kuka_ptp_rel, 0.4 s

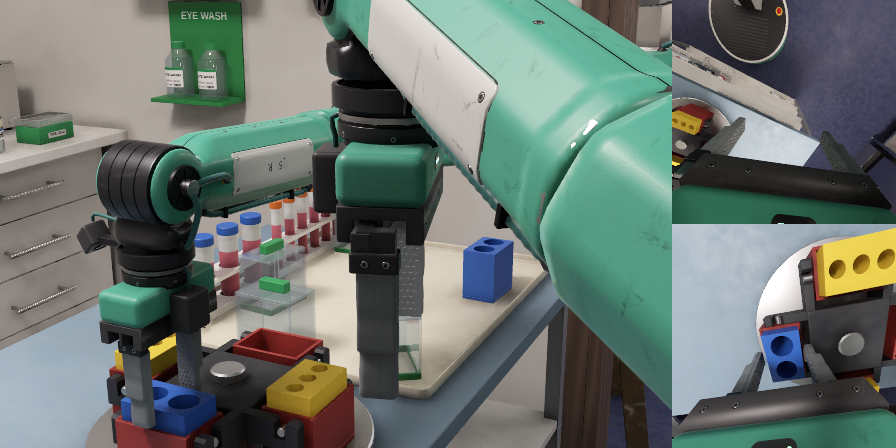R joints 82 1 -83 70 -100 93 85, 626 100 954, 0 0 -100, -30 -96 0, 59. L joints 107 74 -80 133 -69 106 -118, 379 328 1133, 0 0 -100, 0 100 0, 110. Torso joints 638. Base. Camera 306 843 1354, 20 -94 -28, -98 -20 -2

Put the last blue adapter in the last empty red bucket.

R: PTP_REL {A1 1.50, A2 5.58, A3 1.76, A4 7.91, A5 2.02, A6 2.33, A7 2.21}
R: GRIP(61.8)
L: PTP_REL {A1 0.05, A2 -0.14, A3 0.02, A4 0.04, A5 0.06, A6 0.02, A7 0.18}
